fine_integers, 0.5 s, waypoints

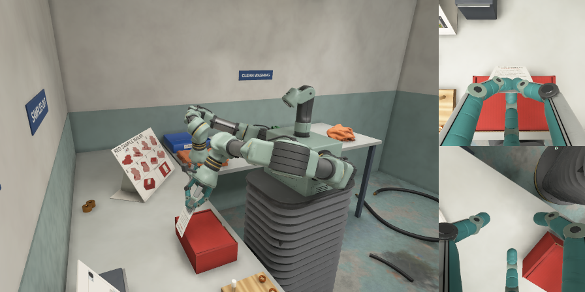R 395 -220 182, -11 -21 -97, 1 98 -21, 72, tips 0 -44 147, 38 22 147, -38 22 146. L 539 24 201, 52 -2 -85, 39 -88 26, 0, tips 0 8 146, 6 -3 145, -7 -5 145. Base. Camera 831 783 701, -44 -83 -33, -89 46 2
39460,-22007,18176,-257,-30164,3212,7248,0,-4422,14659,3825,2182,14663,-3837,2247,14641,53855,2355,20092,28011,6894,7778,0,0,756,14571,602,-256,14455,-719,-491,14518,0,0,0

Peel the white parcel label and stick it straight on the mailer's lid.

39473,-21989,18178,-258,-30166,3217,7318,0,-4404,14688,3830,2190,14698,-3815,2224,14640,48487,-31,20140,28380,6992,7027,0,0,368,14377,111,-49,14283,-214,-85,14245,6,-10,-1
